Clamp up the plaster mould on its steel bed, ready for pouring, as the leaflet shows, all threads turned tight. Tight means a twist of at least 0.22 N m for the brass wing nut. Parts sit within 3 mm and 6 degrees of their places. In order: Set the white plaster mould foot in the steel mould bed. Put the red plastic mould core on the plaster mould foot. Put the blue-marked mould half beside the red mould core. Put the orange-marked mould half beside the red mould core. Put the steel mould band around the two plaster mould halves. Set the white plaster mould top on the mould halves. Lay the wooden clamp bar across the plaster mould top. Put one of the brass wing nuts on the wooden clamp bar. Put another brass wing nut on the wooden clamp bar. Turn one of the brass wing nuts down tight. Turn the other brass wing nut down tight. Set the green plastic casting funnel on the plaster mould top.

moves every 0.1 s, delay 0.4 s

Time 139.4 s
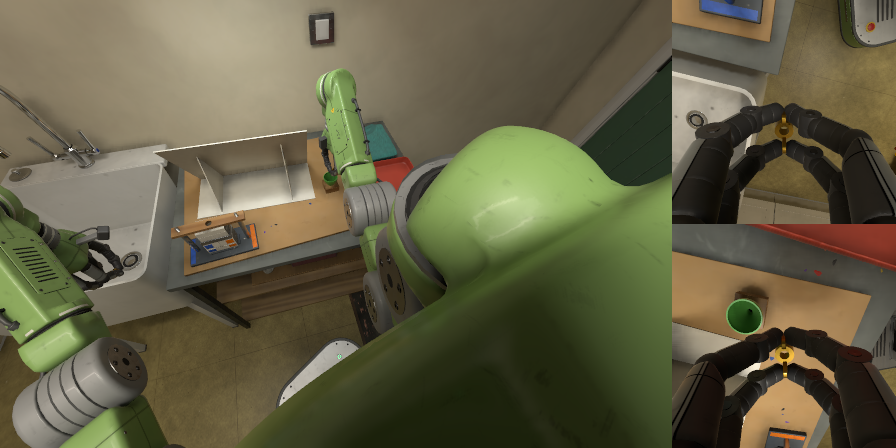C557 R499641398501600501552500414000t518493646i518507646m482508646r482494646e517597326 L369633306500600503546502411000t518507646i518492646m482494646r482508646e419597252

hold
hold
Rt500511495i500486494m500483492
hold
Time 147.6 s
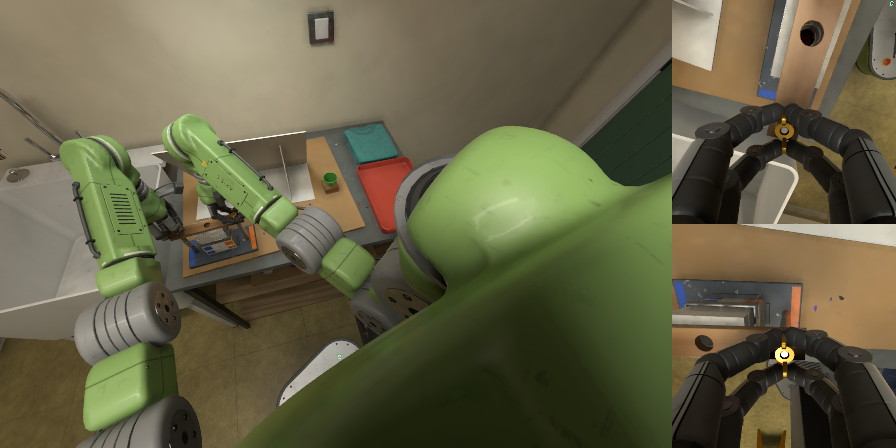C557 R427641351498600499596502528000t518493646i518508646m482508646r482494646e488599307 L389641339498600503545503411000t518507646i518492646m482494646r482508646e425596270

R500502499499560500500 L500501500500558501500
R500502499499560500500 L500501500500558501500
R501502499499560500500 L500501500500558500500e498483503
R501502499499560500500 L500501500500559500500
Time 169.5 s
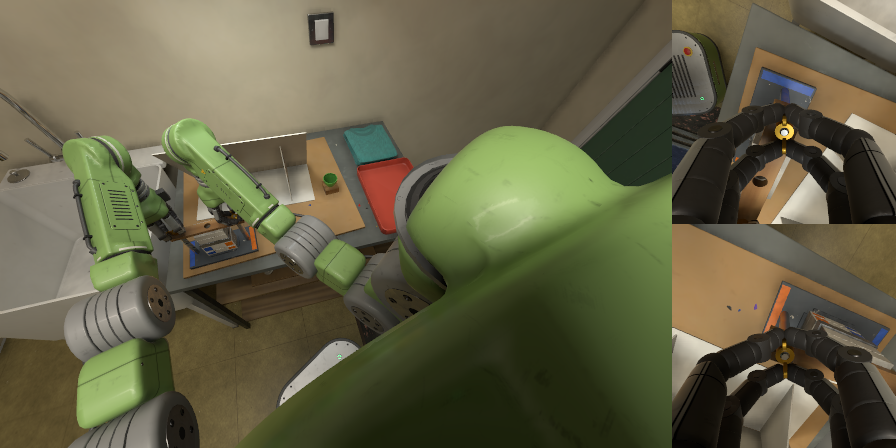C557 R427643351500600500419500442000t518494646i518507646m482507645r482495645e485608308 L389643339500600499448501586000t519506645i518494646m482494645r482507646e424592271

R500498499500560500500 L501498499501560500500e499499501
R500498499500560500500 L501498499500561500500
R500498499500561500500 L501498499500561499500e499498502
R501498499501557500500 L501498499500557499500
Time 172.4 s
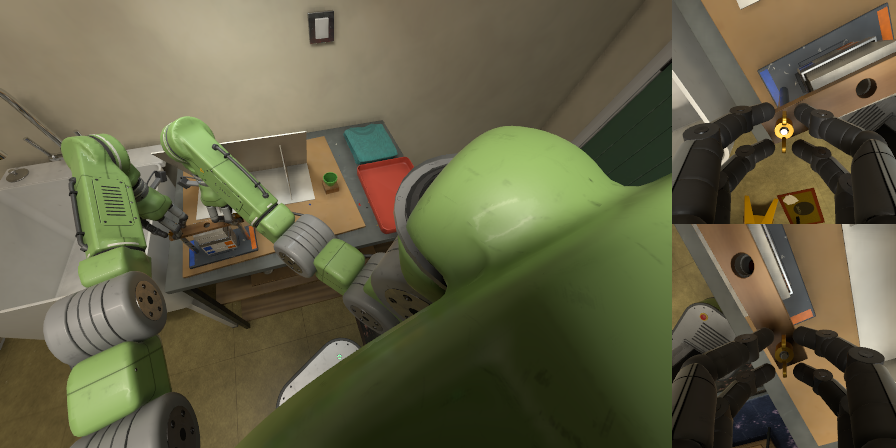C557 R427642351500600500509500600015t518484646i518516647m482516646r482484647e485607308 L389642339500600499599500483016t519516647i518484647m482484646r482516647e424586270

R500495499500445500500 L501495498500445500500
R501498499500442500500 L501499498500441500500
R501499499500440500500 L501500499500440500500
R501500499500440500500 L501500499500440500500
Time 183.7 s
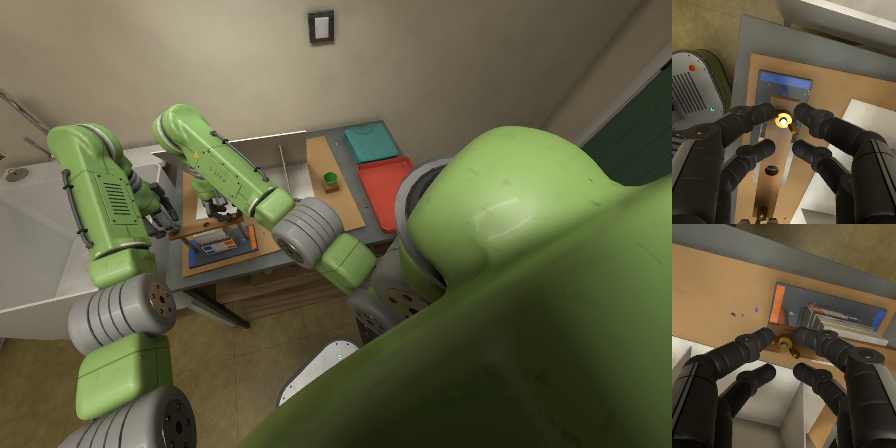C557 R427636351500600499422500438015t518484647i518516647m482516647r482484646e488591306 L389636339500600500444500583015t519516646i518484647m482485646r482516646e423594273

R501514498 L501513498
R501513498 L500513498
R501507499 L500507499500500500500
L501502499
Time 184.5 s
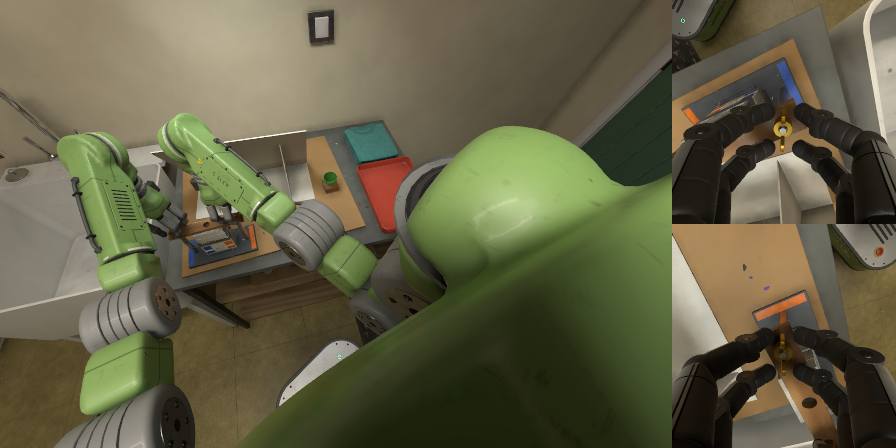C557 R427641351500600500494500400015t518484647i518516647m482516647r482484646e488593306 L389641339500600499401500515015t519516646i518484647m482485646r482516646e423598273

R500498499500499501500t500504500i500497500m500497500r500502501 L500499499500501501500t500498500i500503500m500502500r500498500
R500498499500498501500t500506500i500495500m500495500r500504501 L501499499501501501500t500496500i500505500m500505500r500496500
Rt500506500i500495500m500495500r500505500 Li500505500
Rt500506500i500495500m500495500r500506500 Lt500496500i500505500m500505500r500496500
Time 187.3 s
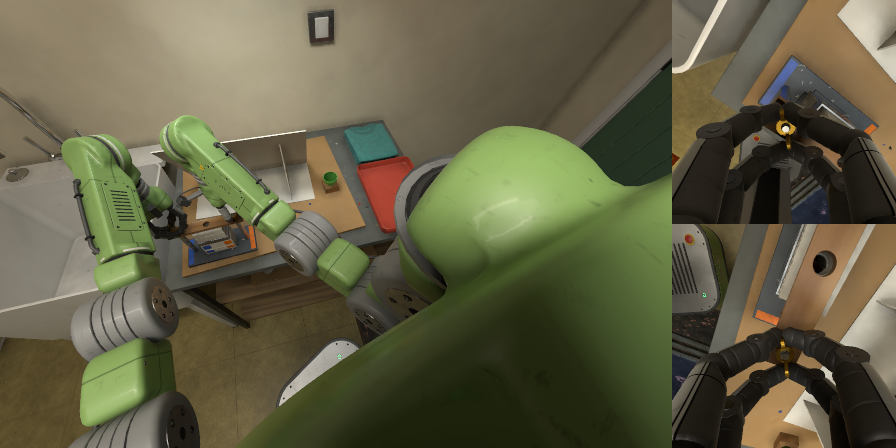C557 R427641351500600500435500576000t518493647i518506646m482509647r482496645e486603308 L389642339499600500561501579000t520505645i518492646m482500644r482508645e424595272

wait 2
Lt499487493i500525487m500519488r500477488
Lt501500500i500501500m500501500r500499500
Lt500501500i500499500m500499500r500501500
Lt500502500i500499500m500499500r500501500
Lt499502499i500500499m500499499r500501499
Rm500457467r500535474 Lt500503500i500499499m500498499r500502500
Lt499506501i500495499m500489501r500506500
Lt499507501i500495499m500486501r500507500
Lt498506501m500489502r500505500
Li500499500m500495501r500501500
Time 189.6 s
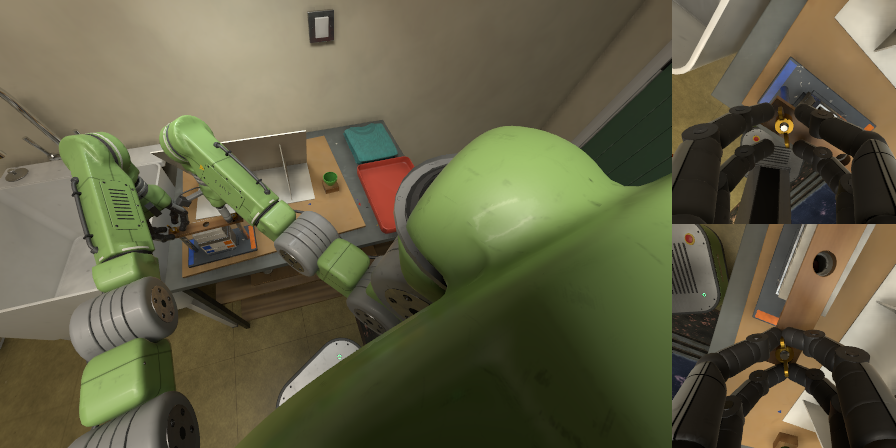C557 R427641351500600500435500576000t518493647i518505646m482509646r482496646e486603307 L390640339499600500561500579016t518516647i518484646m482484646r482516646e424594271

L500499498501441500500
L501499499500440500500
L501498499500440500500
L501499499500441500500
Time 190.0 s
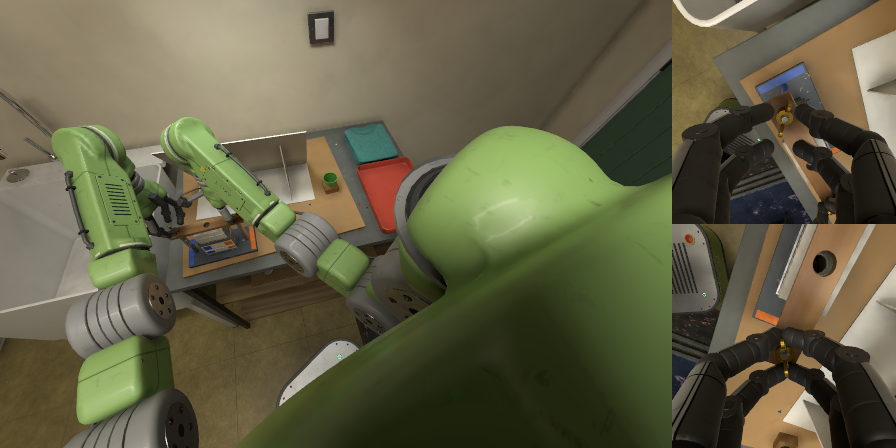C557 R427642351500600500435500576000t518493647i518505646m482508646r482496646e486604307 L390637339500600500510500600016t518516647i518484646m482484646r482516646e424593272

L501499498501441500500
L501500498501440500500
L501499498500440500500
L500499499500440500500
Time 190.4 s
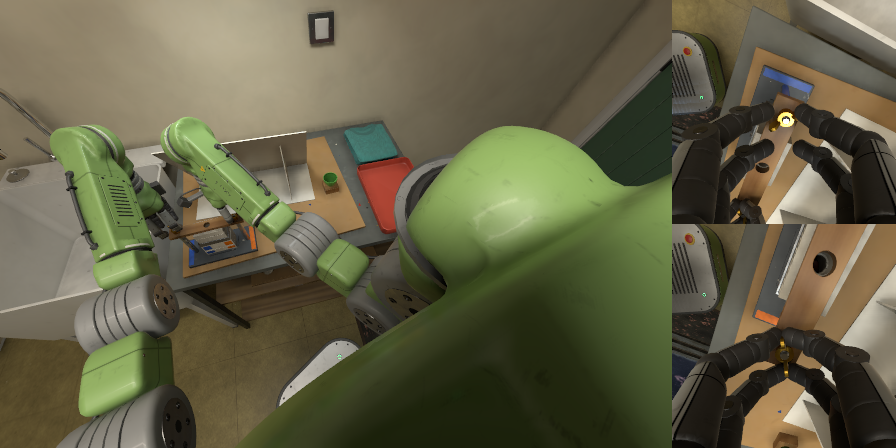C557 R427642351500600500435500576000t518493647i518505646m482508646r482496646e486604307 L390637339499600500431500573016t518516647i518484646m482484646r482516646e423596273

L501499499500441500500
L501499498501441499500
L501498498501440500500
L501499498500441500500
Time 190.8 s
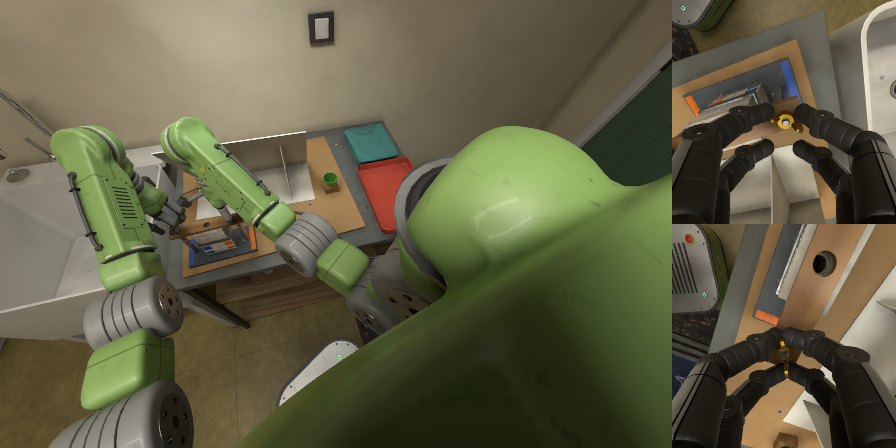C557 R427642351500600500435500576000t518493647i518505646m482508646r482496646e486604307 L390637339499600500400499495016t518516647i518484646m482484646r482516646e423599274

Ri500463472m500457465r500535475e501489500 L501499498500441500500
L501499498501444500500
L501498498501449500500
L502503498500463500500
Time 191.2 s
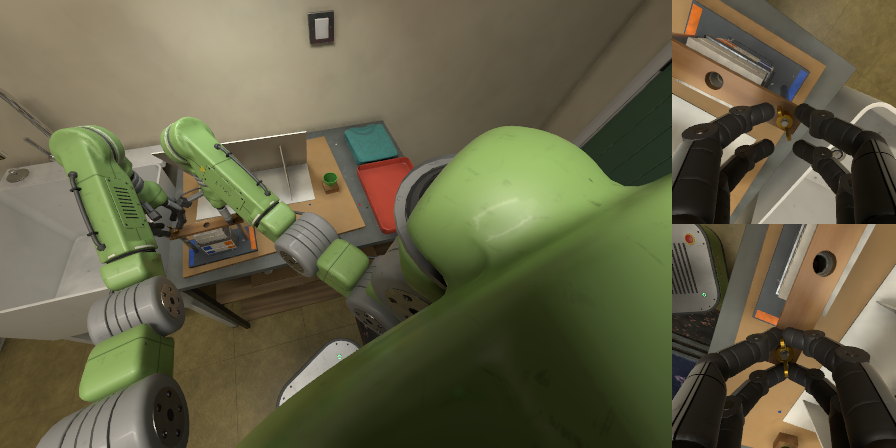C557 R427642351500600500435500576000t518493647i518505646m482508646r482496646e486604307 L389637339499600500438500421016t518516647i518484646m482484646r482516646e423601274

L501509498500482500500
L501513498500495500500
L500511498
L501508497
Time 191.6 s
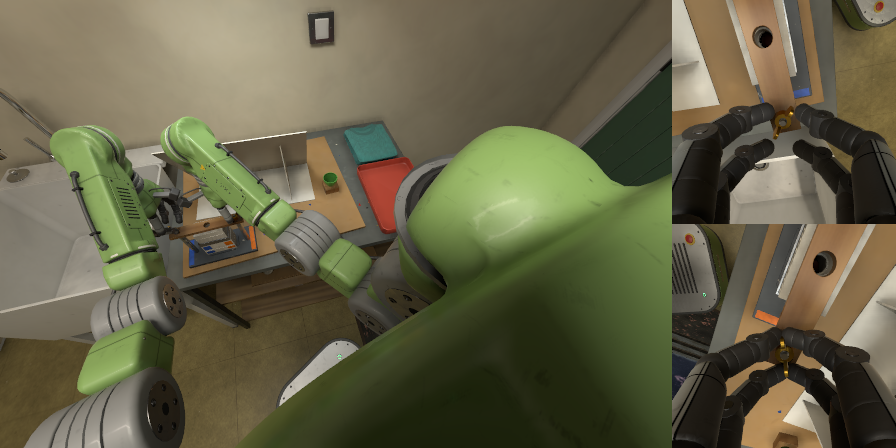C557 R427642351500600500435500576000t518493647i518505646m482508646r482496646e487602307 L390637339500600500513500401016t518516647i518484646m482484646r482516646e423602275

Lm500503500
Lt500499500
L502500498m500504500
Lm500505499
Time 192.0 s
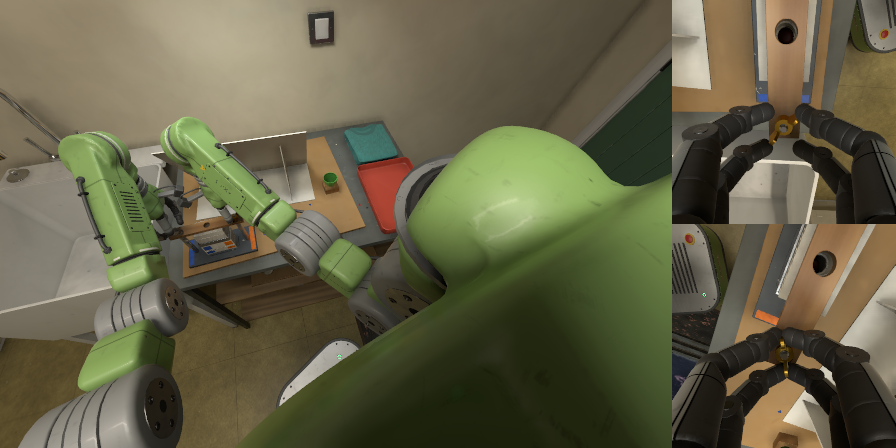C557 R427642351500600500435500576000t518493647i518505646m482508646r482496646e487602307 L389641340499600500529500404017t518517647i518484646m482482647r482516646e423604274

L502500497500501500500i500504500m500502499r500496500
L503499497500502499500
L504499497500503499500i500504500r500496500
Li500504500m500502499r500496500
Li500504500m500502499r500496500
Li500504500m500502499r500496500
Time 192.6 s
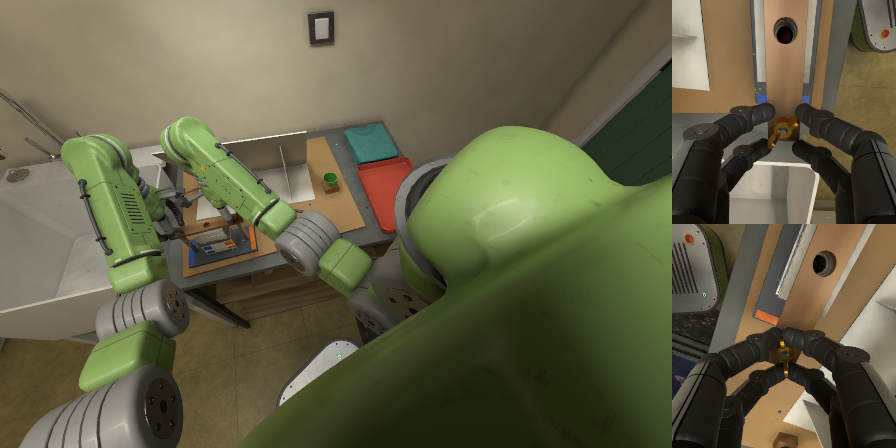C557 R427642351500600500435500576000t518493647i518505646m482508646r482496646e487602307 L389642339499600500529500404015t518516647i518485646m482481647r482515646e423604274

Li500504500m500501500r500495500
Li500504500r500495500
L503499498500509500500t500499500i500502500r500498500
L503499498500524500500t500487495i500515492m500519493r500485492
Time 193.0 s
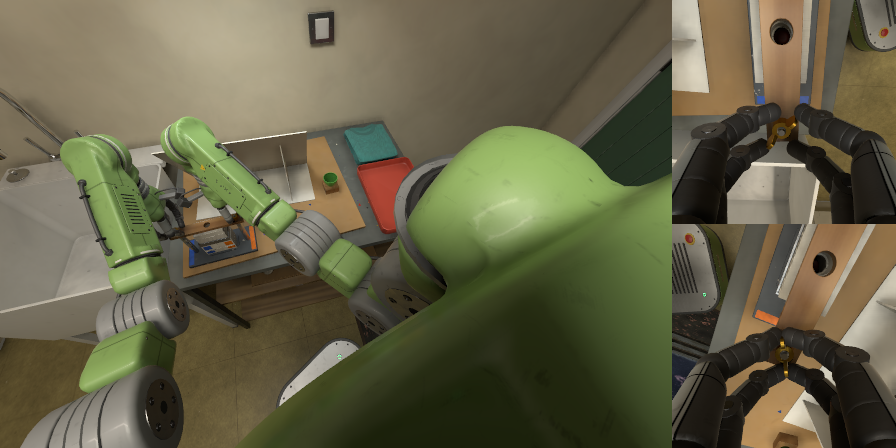C557 R427642351500600500435500576000t518493647i518505646m482508646r482496646e487602307 L390642339500600500527500404010t518516647i518490646m482479647r482510646e423605274

L502499498500538500500t500476488i500529480m500535482r500471480
Ri500462470m500459469r500538469 L502499498501547500500t500471482i500536471m500544472r500464471
L501498496504553499500i500532475m500539475r500467474
L501498496507557499500t499475484m500535477r500466473
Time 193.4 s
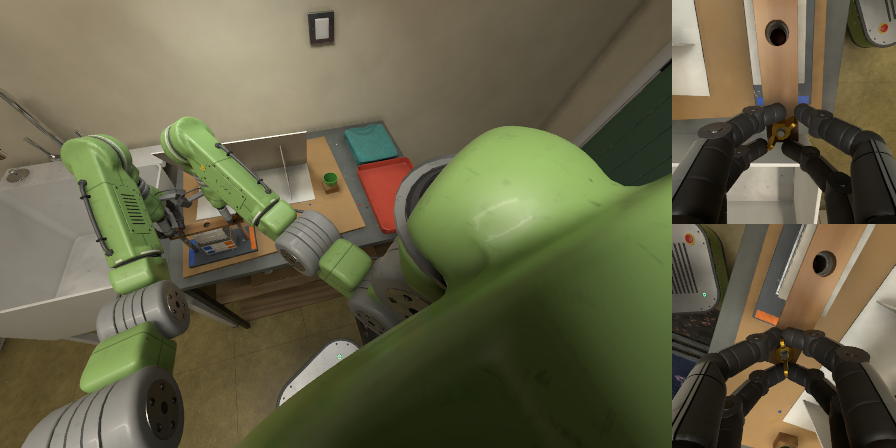C557 R427642351500600500435500576000t518493647i518505646m482508646r482496646e487602307 L390642339500600500519500402005t518515647i518494646m482479647r482505646e423605274

R500497502493506498500 L501499497508557501500t499479486
L501499499505555501500i500535473
L503499500503551500500
L505499501501546499500m500530479
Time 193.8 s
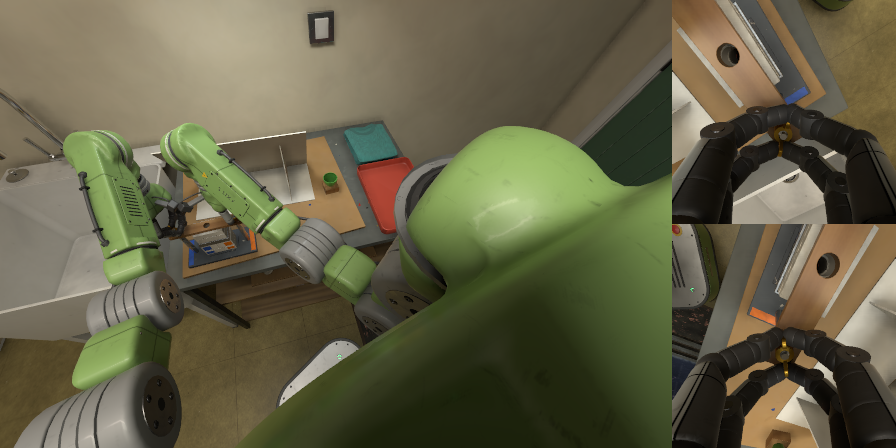C557 R427642351498600505433495574000t518494646i518506646m482508646r482495646e489604304 L390642339502600495460496409000t519505643i518498643m482490644r482503644e422600276

L507499502501534499500t500478486i500534474r500461471
L508499502501518499500m500529479
L509499501
L509499501500504499500
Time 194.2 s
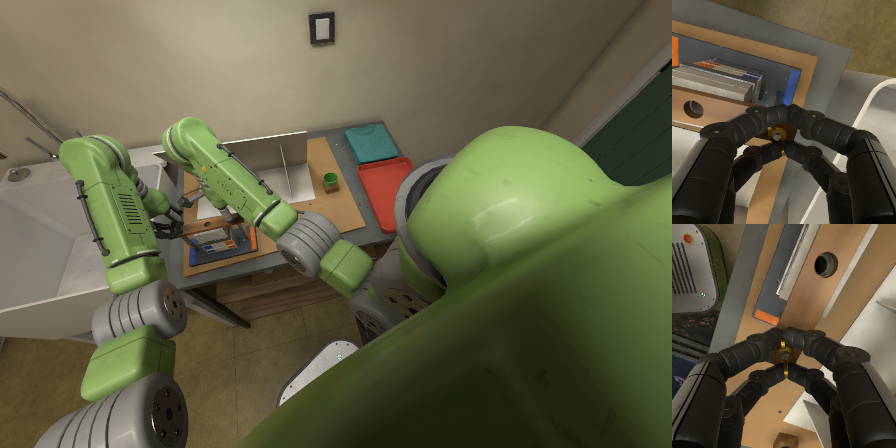C557 R428642351500600500435499576000t518493646i518506646m482508646r482495646e488602307 L389642339500600500410499457000t518507643i518498643m482493643r482507645e423603274

Lt500483490i500527481m500522485r500465478
Lt500490494i500519488m500514491r500473485
Lt500497498i500510495m500505497r500481492
Lt500503501i500499500m500496501r500491497
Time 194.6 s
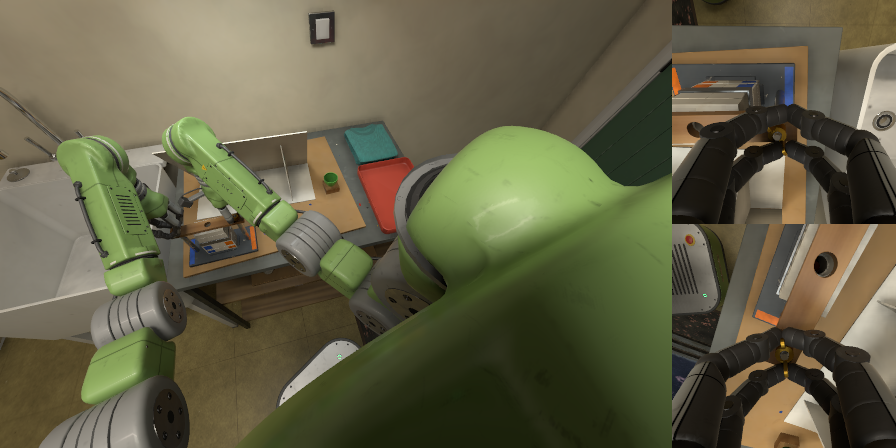C557 R428642351500600500435500576000t518493647i518506645m482508646r482495646e488602307 L389642339500600501403500476000t519507643i518498643m482494643r482508645e423603273

Lt500506502i500495502m500491503r500495499
Lt500505501i500495502
Lt500500499i500500499m500495501r500489496
Lt500486493i500518489m500511493r500471485
Lt500475486i500532477m500525483r500458472
Lt500477486i500530477m500527481r500456469
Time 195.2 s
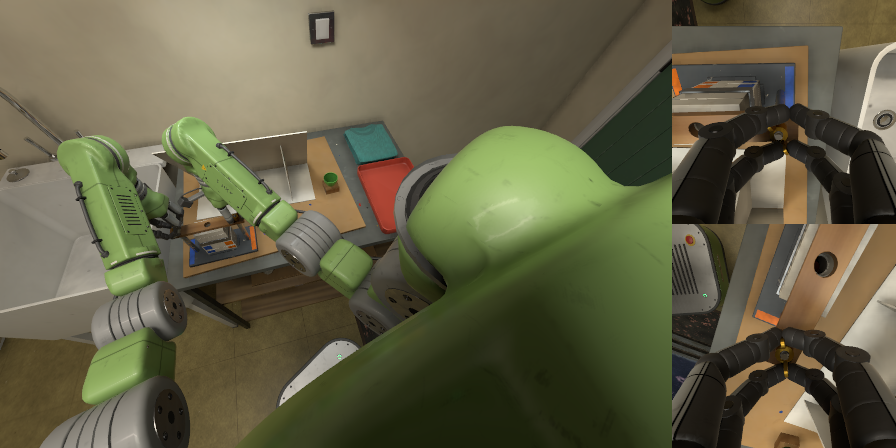C557 R428642351500600500435500576000t518493646i518506646m482508646r482495646e488602307 L389642339499600501403500477000t519512645i518497644m482494643r482511647e423603273

Lt500484492i500521486m500520488r500463478
Lt499491496i500512493m500510495r500472486
Lt499498499i500503498m500501499r500481492
Lt500505502i500493503m500492503r500491497
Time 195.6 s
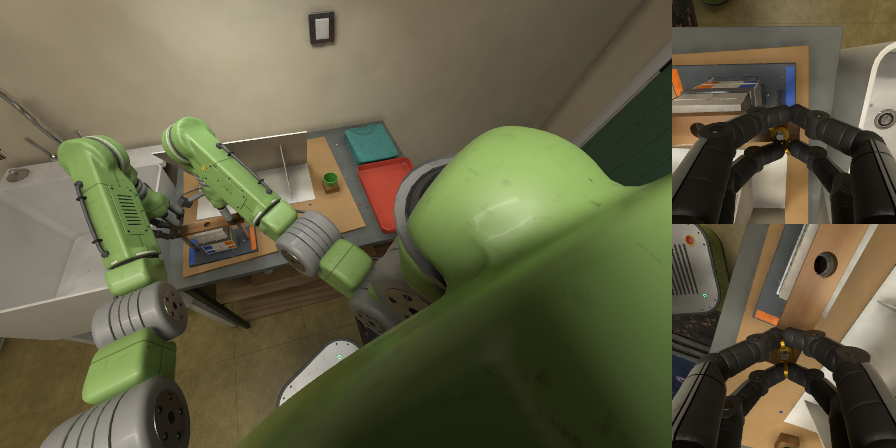C557 R428642351500600500435500576000t518493646i518506645m482508646r482495646e488602307 L389642339500600501403500477000t519509643i518500642m482494642r482511647e423603273

Lt500506502i500493503m500490503r500492498
hold
Rt500532478i500462471r500538470 Lt500494497i500507496m500501499r500480492
Lt500481490i500524485m500517490r500465480
Lt500472484i500535474m500529480r500454467
Lt500479488i500528480m500526483r500456470
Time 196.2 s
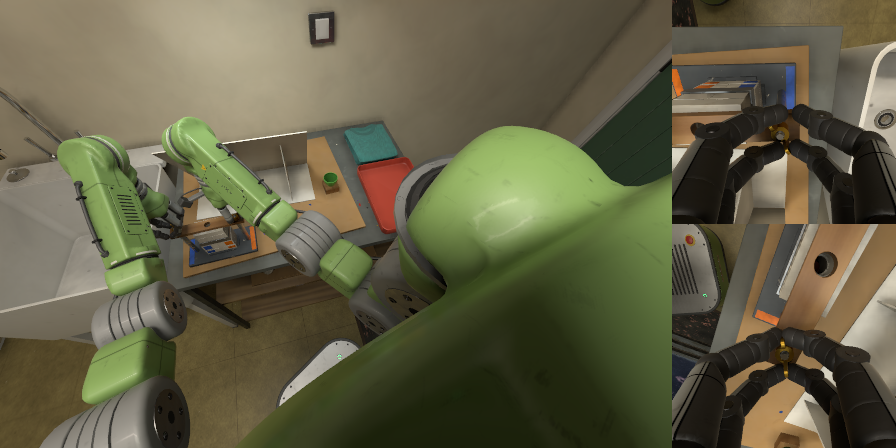C557 R428642351500600500435500576000t518493646i518506646m482508646r482495646e488602307 L389642339500600501403500477002t518514645i518495644m482494642r482512647e423603273

Lt500486492i500519487m500518489r500464478
Lt500493496i500510494m500508496r500472486
Lt500500499i500501499m500499500r500482492
Lt500507502i500492504m500490503r500492497
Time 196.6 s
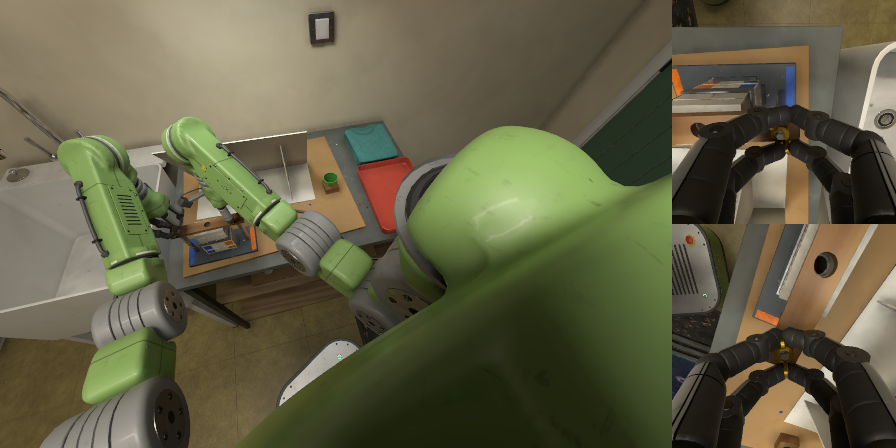C557 R428642351500600500435500576000t518493646i518506646m482508646r482495646e488602307 L389642339500600501403500477000t518510642i518500641m482495642r482512647e423603273

Li500492504m500490504
Lm500490504r500491497
Lt500491496i500511494m500504498r500476489
Lt500478490i500528482m500518490r500461477
Lt500473484i500535473m500527481r500453466
Lt500480488i500527480m500524484r500456469
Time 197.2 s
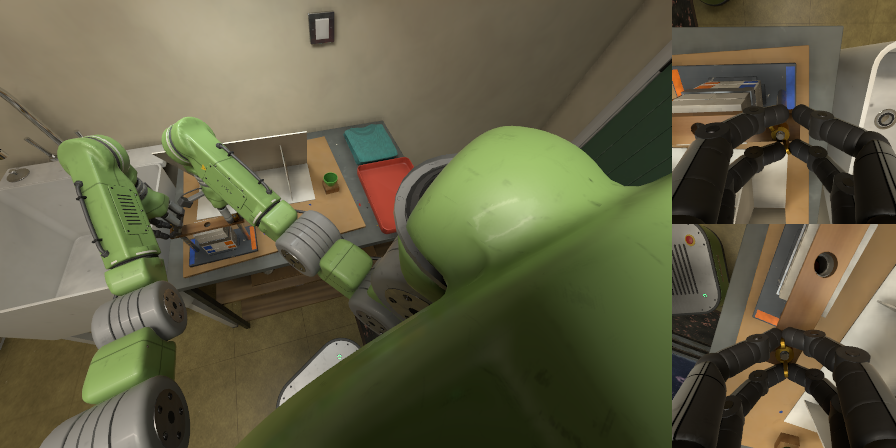C557 R428642351500600500435500576000t518493646i518506646m482508646r482496646e488602307 L389642339500600501403500478005t518515644i518495644m482494641r482513647e423603273

Lt500487493i500519488m500516491r500464478
Lt500494497i500510494m500508496r500472486
Lt500501500i500501500m500499501r500481492
Lt500507502i500491504m500490504r500491497
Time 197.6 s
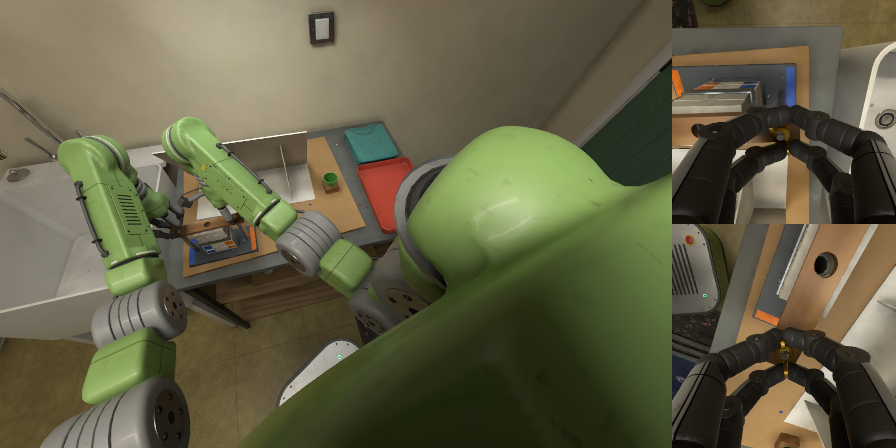C557 R428642351500600500435500576000t518493646i518506646m482508646r482495646e488602307 L389642339500600501403500478000t518509642i518500641m482496641r482511647e423603273

Lt500507502i500491504m500490504r500491497
Lt500501501i500498501m500496502r500485494
Rt501533478r499537471 Lt500485494i500519489m500513494r500468483
Lt500473486i500534475m500527483r500455469
Lt500476486i500531476m500527482r500453466
Lt500484491i500522485m500520488r500460474
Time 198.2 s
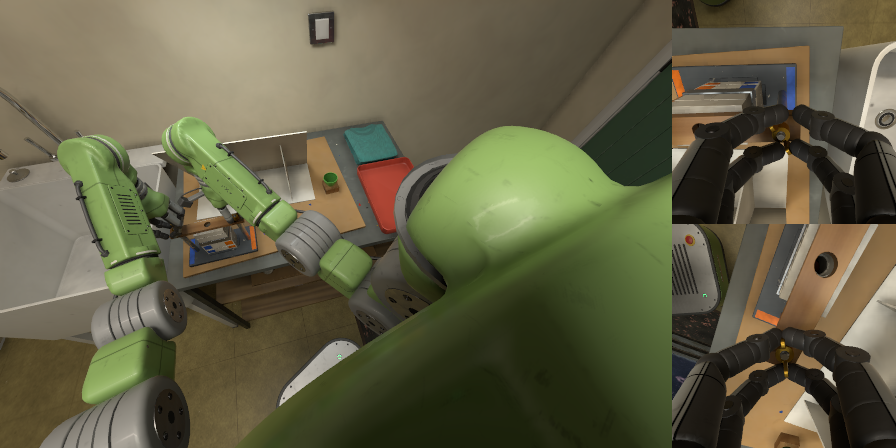C557 R428642351500600500435500576000t518493646i518506646m482508646r482496646e488602307 L389642339500600501402500478006t518516644i518494644m482493642r482513648e423603273

Lt500491495i500514492m500512494r500468482
Lt500497499i500505498m500504499r500477489
Lt500504501i500496502m500494502r500486494
Lt500508502i500490504m500489504r500492497
